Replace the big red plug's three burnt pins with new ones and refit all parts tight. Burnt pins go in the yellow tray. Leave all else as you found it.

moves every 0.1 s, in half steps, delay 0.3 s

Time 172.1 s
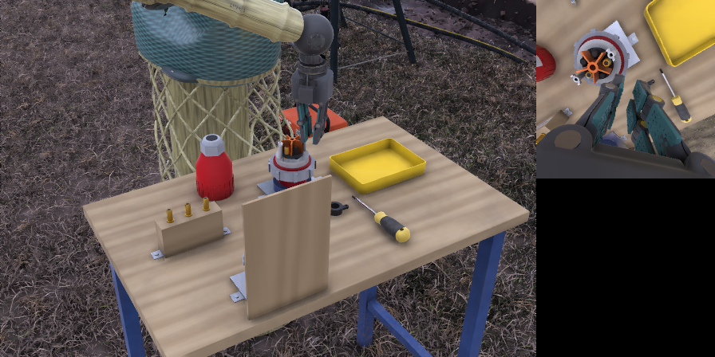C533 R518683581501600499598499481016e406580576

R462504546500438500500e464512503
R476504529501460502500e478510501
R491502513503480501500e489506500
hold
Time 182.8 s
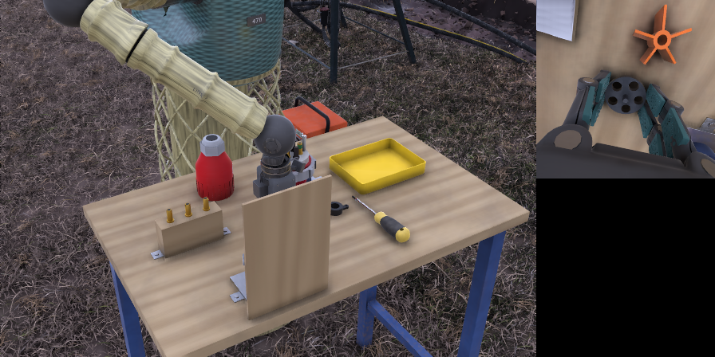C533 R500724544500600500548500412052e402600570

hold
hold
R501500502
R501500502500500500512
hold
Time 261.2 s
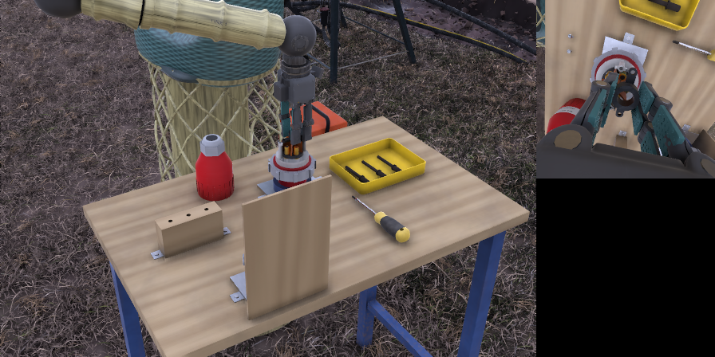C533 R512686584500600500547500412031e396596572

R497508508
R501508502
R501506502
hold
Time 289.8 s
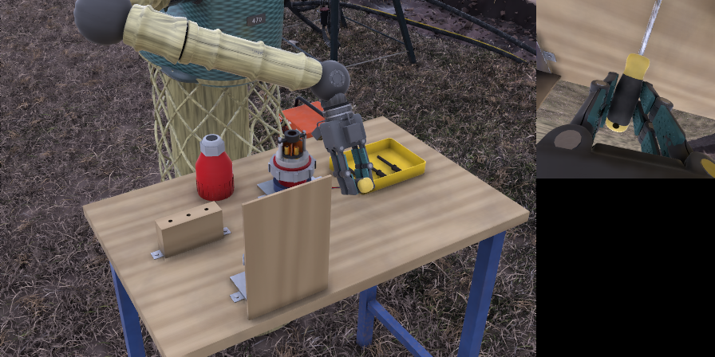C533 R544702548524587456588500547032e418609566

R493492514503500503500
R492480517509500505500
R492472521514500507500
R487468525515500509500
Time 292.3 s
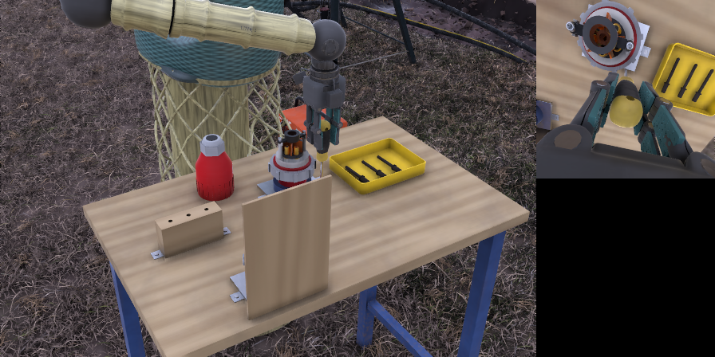C533 R528687578500600500588500548031e411601568

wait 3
R502492499
R502470499e499492503
R500430500500490500500e490478507
R499400503500478500500e483460512
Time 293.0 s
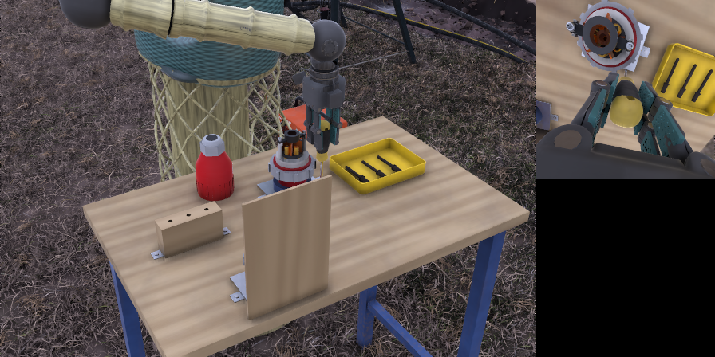C533 R528687578500600501588500548031e411601568

R496386506498456501500e484456514
R492386512498436501500e480462514
R484394523500426500500e473472512
R474408534500426500500
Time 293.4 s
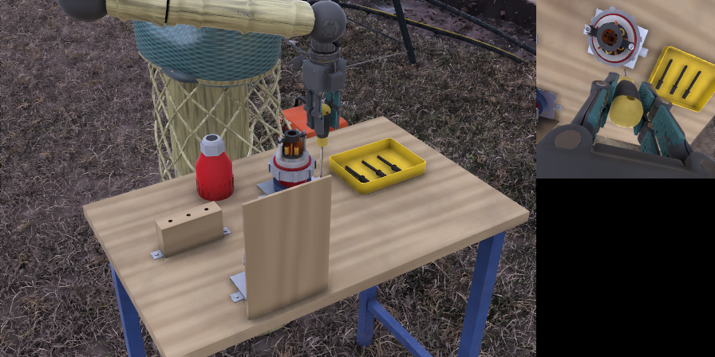C533 R527674578500600501584500555031e409596570

R464432543500436500500
R463456545500448500500
R475482531500466500500
R488504517500484500500
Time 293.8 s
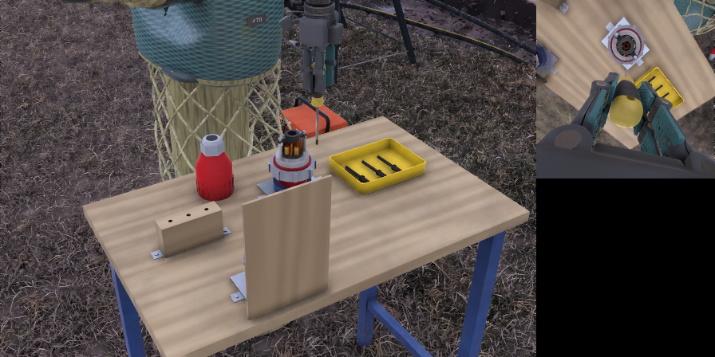C533 R524651583500600500546500589031e403589573

hold
hold
hold
R501500502500498500500
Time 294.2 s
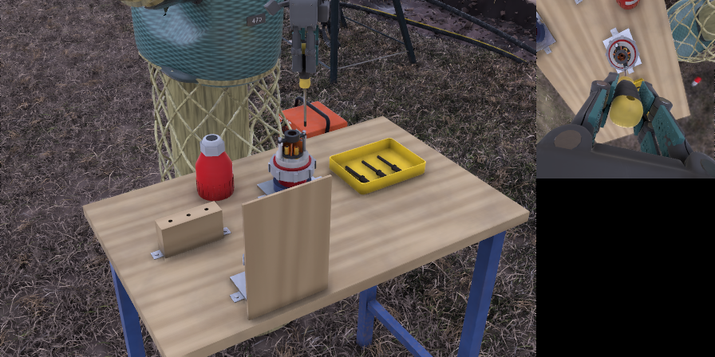C533 R518645590501600499520500598031e398587574

Re498510496
R500500500
hold
hold
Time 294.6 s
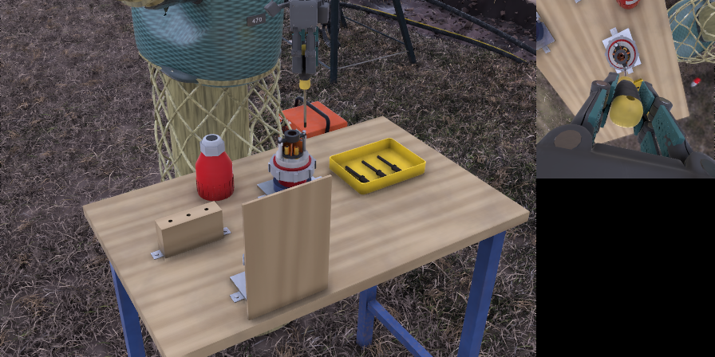C533 R518646590501600500519500598031e398587574

Re502516495
Re503536488
Re505540487
Re505542487
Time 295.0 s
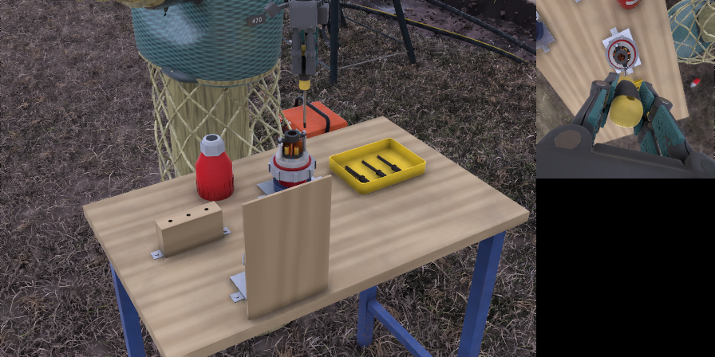C533 R518646590501600500519500598031e398589574

Re508542488
hold
Re501510497
hold
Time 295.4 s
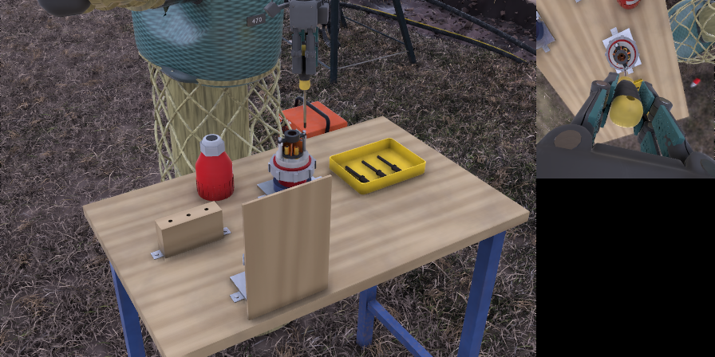C533 R518646590501600500519500598031e399597571

hold
hold
R499500503
R497502503
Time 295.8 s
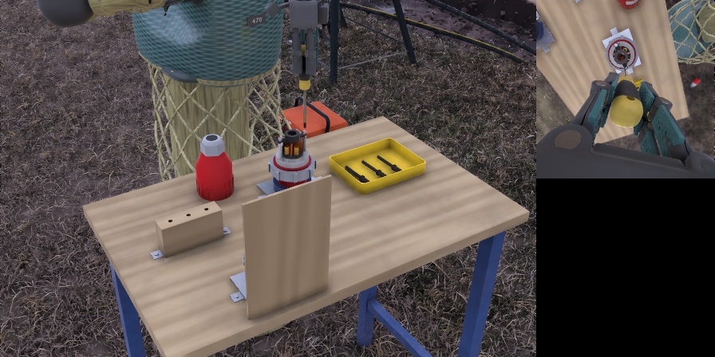C533 R518646590501600500519500598031e399600570

R496504502
R498508501
R501514502
R503516501500508500500
R502510499501544502500e502502499
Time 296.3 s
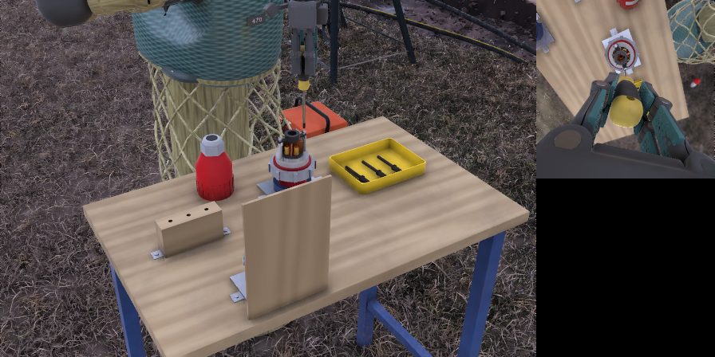C533 R517646590501600500519500598031e398601570

R502508499501582502500e503494501
R502508499501598502500e499488503
R502508499501602502500e502484504
R502508499501604502500e497484503
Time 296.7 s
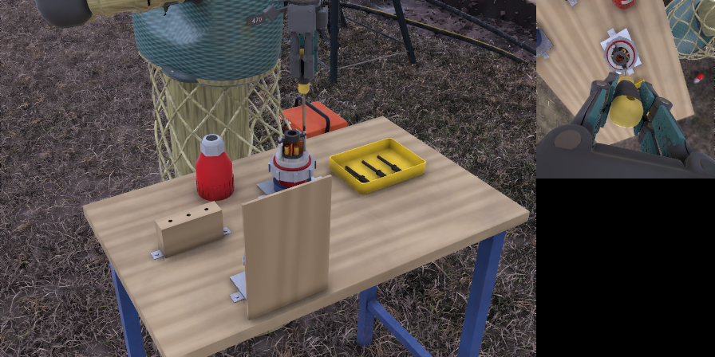C533 R518648590501600500540500591031e399600570

R502508499500604500500e500484504
R502508499500602500500e498482505
R502508499500602500500e496480506
R502508499500604500500e498482505
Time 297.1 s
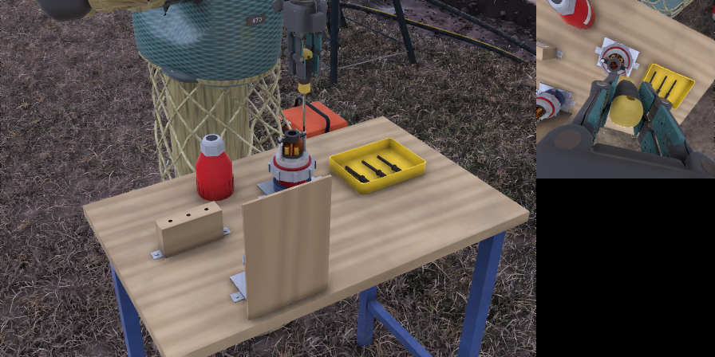C533 R518648590500600500593500538031e399596571

R502508499500604500500e498484505
R500508500500604500500e496482506
R500508500500604500500e496482506
R502508499500602500500e499480507
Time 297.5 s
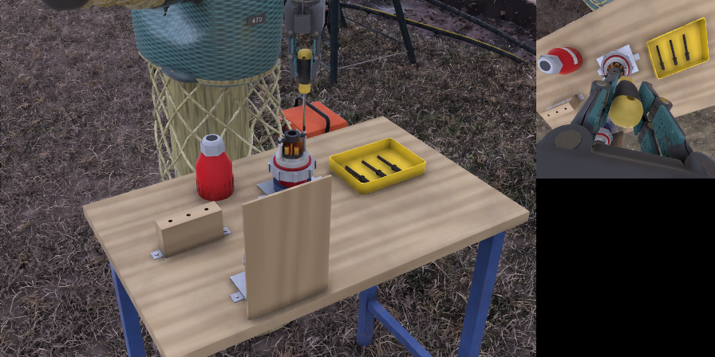C533 R518648590500600500596500472031e398593573

R502508499500602500500e499480507
R502508499500604500500e499480507
R500508500500604500500e497478508
R500506500500604500500e500478509
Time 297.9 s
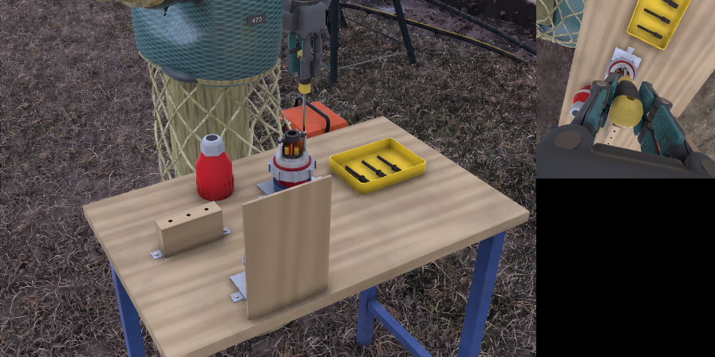C533 R517648590500600500540500409031e398587575

R500506500500602500500
R500506500500602500500e500478509
R500506500501604502500
R500506500501604502500e502476510
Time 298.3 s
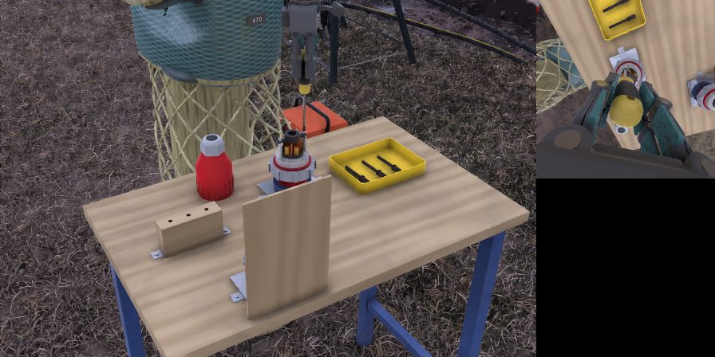C533 R517648590500600500465500406031e398581577

R501506502500604500500
R501506502500604500500e503474512
R503506501501606502500
R503506501503608501500e504470514
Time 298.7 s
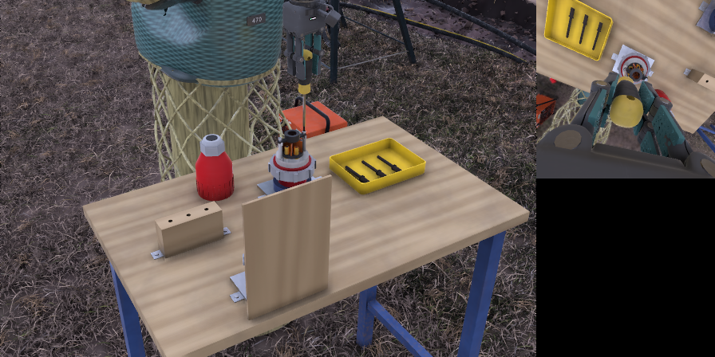C533 R517648590500600500409500458031e398576579

R501506502500606500500e504474514
R501506502500572500500
R500506500500530500500
R502506499
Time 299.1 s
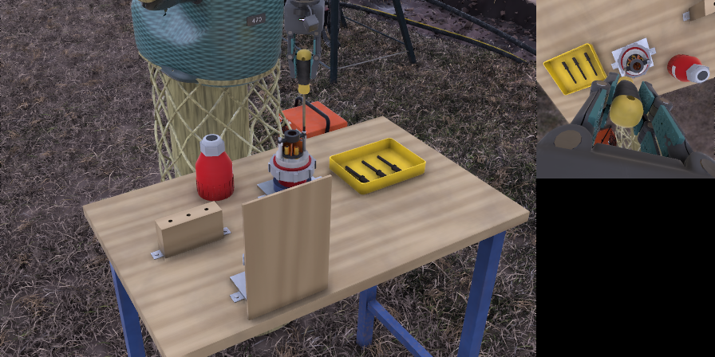C533 R517648590500600500406500535031e399569582

hold
hold
R500498500
R500486500499496498500
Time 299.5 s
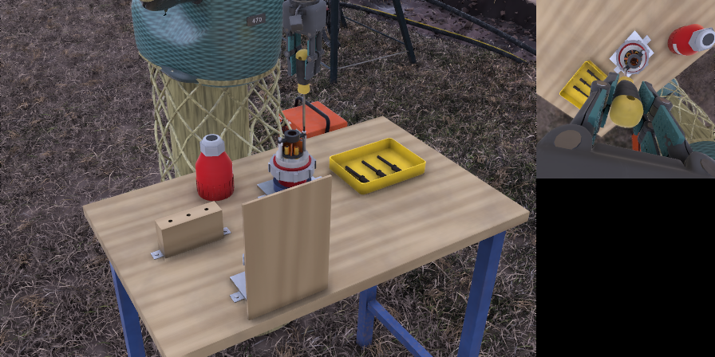C533 R517648590500600500417500555031e399568583

R500482500499464498500e492508497
R498488501498424501500e495522489
R500496500498404501500e497530484
R502500499500398500500
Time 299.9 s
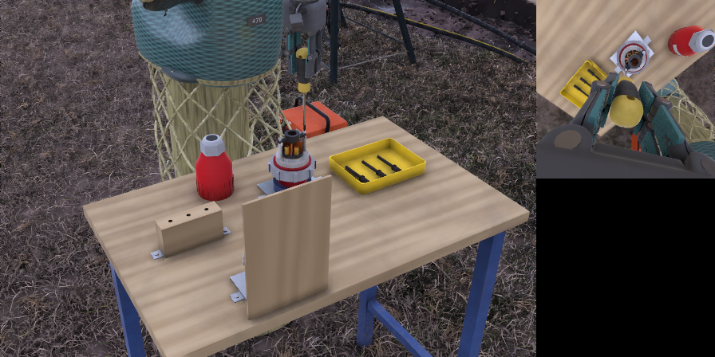C533 R517646590500600500411501546031e398568583

R502500499500398500500e496530486
R501500502500398500500
R501498502500398500500e498532486
R502498499499398498500
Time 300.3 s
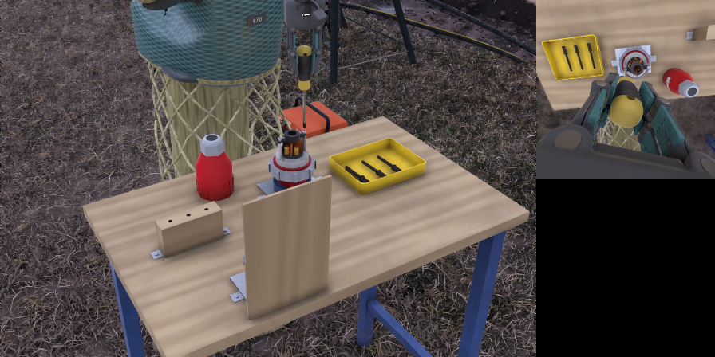C533 R517646590500600500404500472031e398575580

R502500499499398498500e499530487
R501500502500396500500
R501500502498396501500e501526488
R503498501499398498500
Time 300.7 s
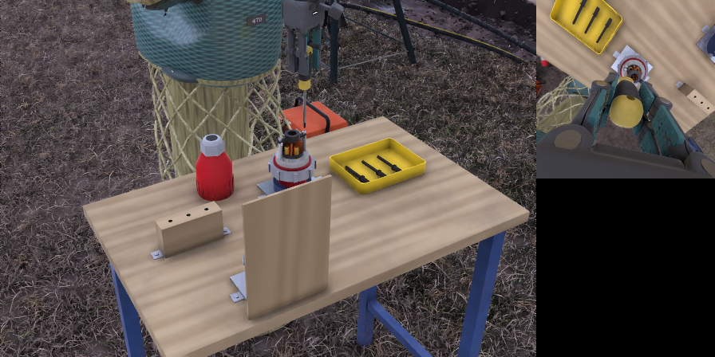C533 R517646589501600500442500418031e397579578

R500500500500398500500e502526490
R500500500500398500500
R503500501499398498500e503522492
R503500501499398498500e502526490
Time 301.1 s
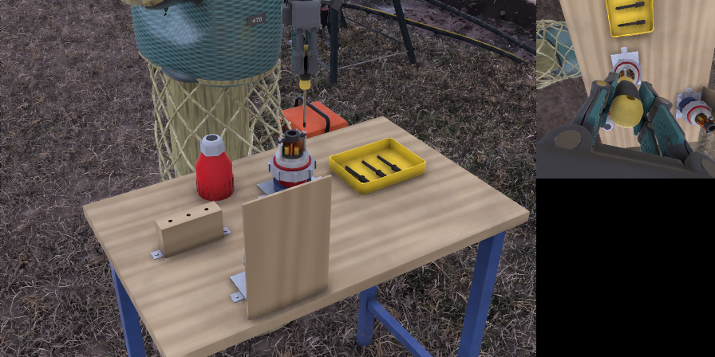C533 R517646590500600501526500404031e397586575

R501500502498398501500
R501500502498398501500e503522492
R502500504500396500500
R501500502500396500500e501522493
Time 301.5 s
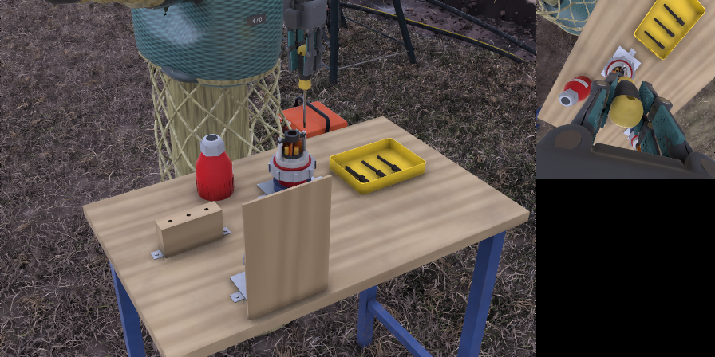C533 R518646589500600501581500441031e398590573

R500498500499398498500
R501500502499398498500e501524493
R501500502500398500500
R501500502500398500500e504522494
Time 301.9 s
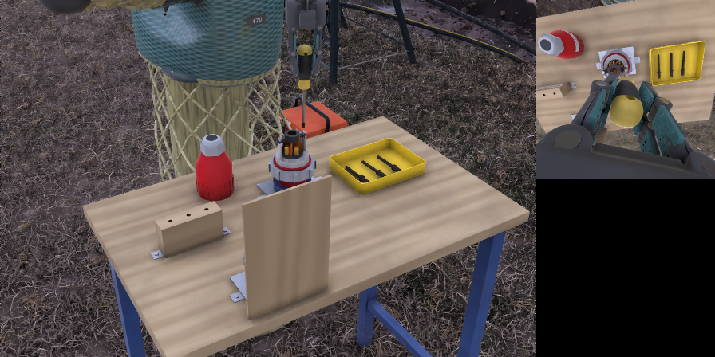C533 R518646590499600500599500515031e399595572

R501500502500424500500
R500498500500466500500
R500498500500492500500
hold
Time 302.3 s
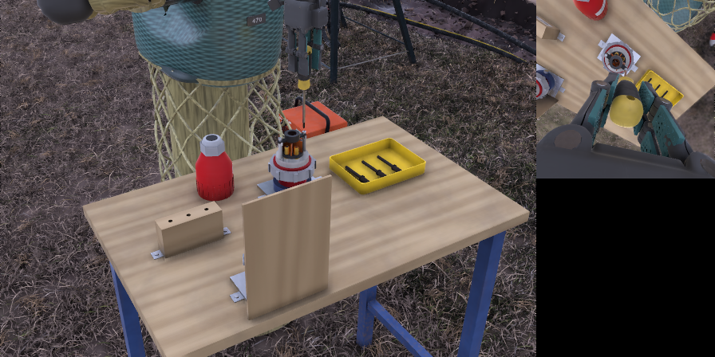C533 R518646590500600500562500579031e399599571

hold
R501502502
R502508504
R502514504
R501516502
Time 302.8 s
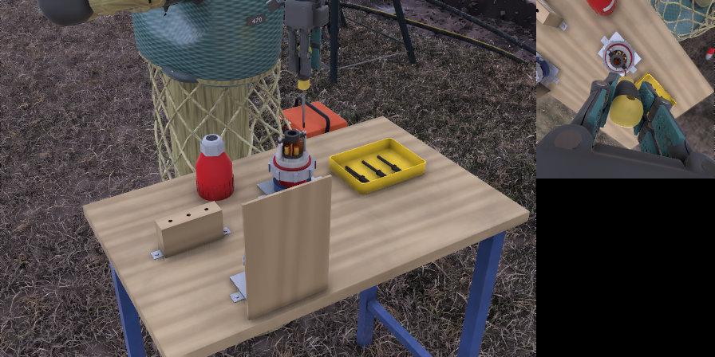C533 R518646590500600500555500583031e399600570

R500512500500526500500e497506499
R500506500500568500500e496496502
R502506499500596500500
R502506499500604500500e495484504
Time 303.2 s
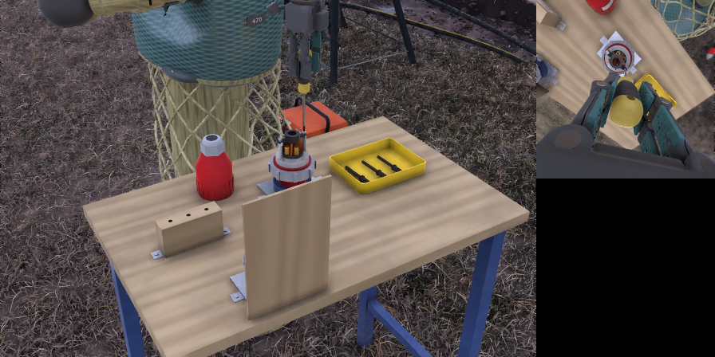C533 R518649590500600500557500582031e399601570

R502506499500604500500
R502506499500604500500e497488503
R500506500500604500500
R500508500500604500500e496484506
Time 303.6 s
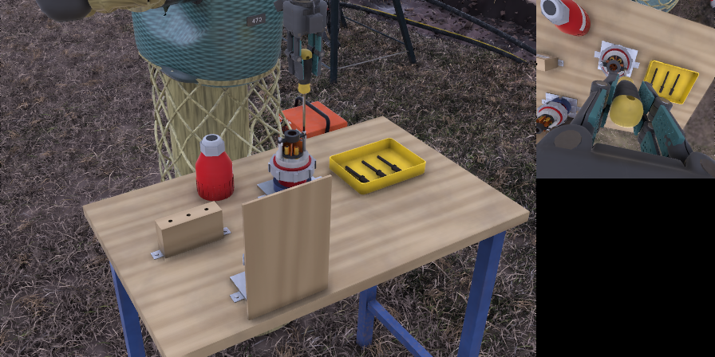C533 R518649590500600500594500535031e399598571

R500508500500604500500e498484505
R502508499500604500500e498482505
R501508497501604502500e498482505
R502508499500604500500e499480507
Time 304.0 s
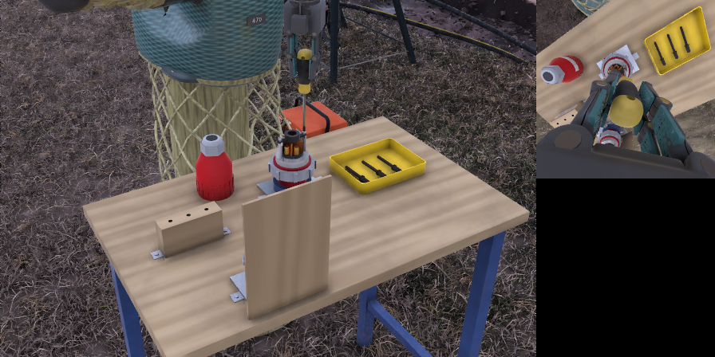C533 R517649590500600500587500451031e398593573

R500508500500604500500e497478508
R500508500500604500500e499480507
R500508500501604502500e499480507
R500508500501604502500e501478508
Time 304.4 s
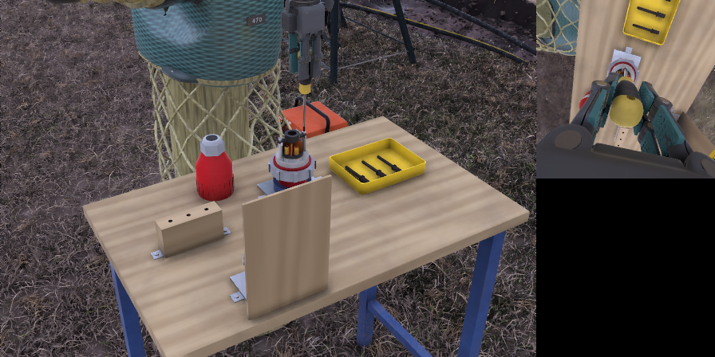C533 R517649590500600500528500404031e398588574

R500508500501604502500e500478509
R500508500501604502500e501476508
R498508501501604502500e500476509
R498508501500604500500e500476511
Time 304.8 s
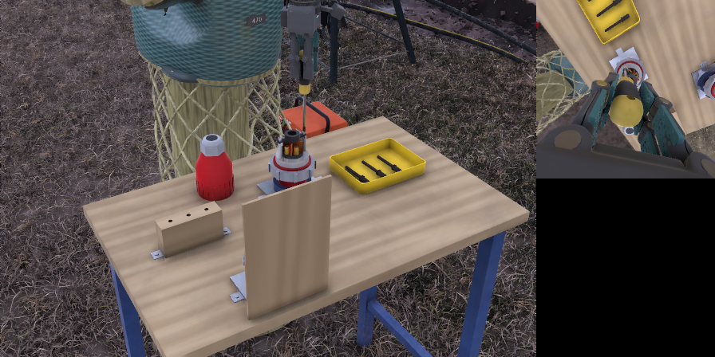C533 R517649590500600500461500408031e397584576

R501508502501604502500e505474511
R501508502501604502500e505474511
R501508502501604502500e505472511
R501508502501604502500e503472512
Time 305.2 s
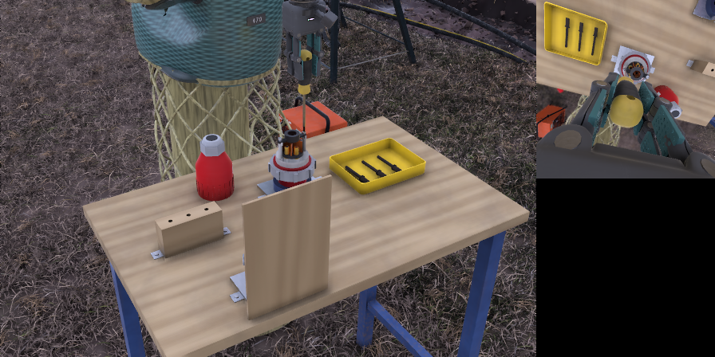C533 R517649590500600500404500471031e398577579

R501508502500586500500e502478510
R500508500500544500500e501490506
hold
hold
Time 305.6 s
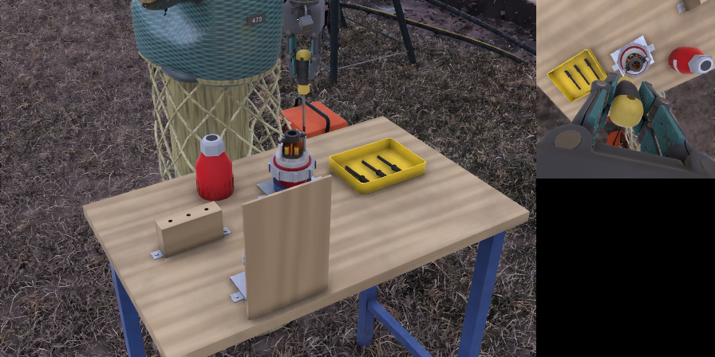C533 R517649590500600500411500545031e398571581

hold
R500498500
R500488500500494500500
R501486502500458500500
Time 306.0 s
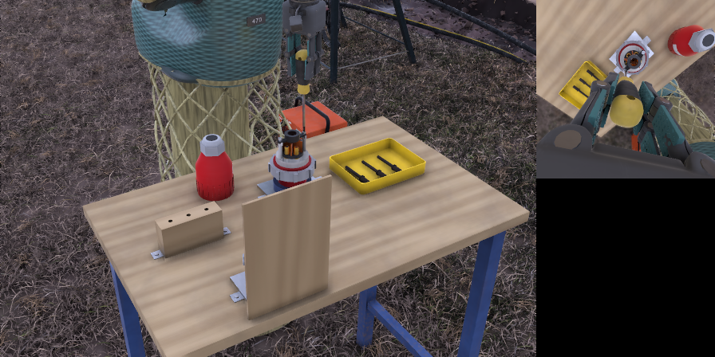C533 R517649590500600500416500555031e398571582

R501490502497418499500e497522488
R502496499497400499500e497532484
R501500497500398500500e498532486
R500500500500398500500
